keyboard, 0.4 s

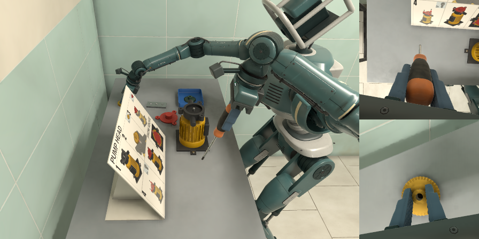R -273 787 1222, -45 89 4, 11 1 99, 21. L 132 425 572, -27 96 4, 13 0 99, 29. Base. Camera 808, 2 59 80, 100 -3 0

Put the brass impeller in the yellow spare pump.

R> d2 r26 x21 L> x29
